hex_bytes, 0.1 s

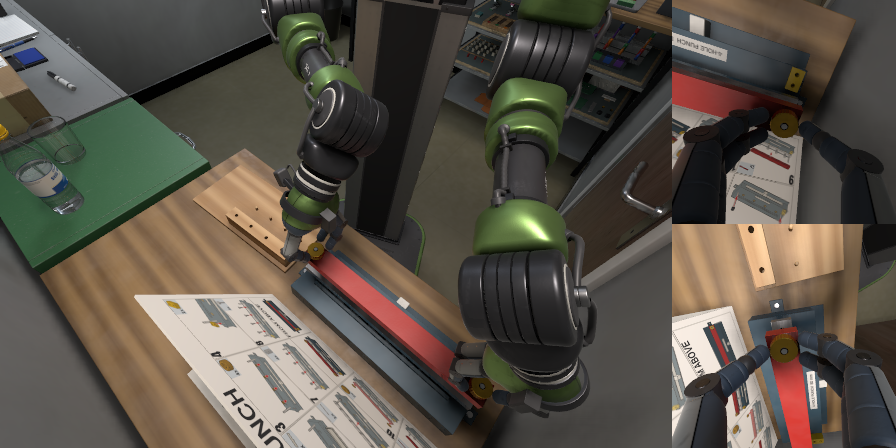R -27 476 288, 2 100 2, 72 -3 69, 29, tips 0 -24 145, 12 23 147, -12 22 146. L 207 476 74, -3 100 2, 86 4 -51, 30, tips 0 24 146, 12 -24 146, -12 -23 147. Base. Camera 604, 1 82 58, 100 -2 0

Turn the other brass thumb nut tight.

7F38018027ED7F3611C4D8008008008008008008008008007FF8007F680B7DB5DCC2E80080080080080F801800800800800800800
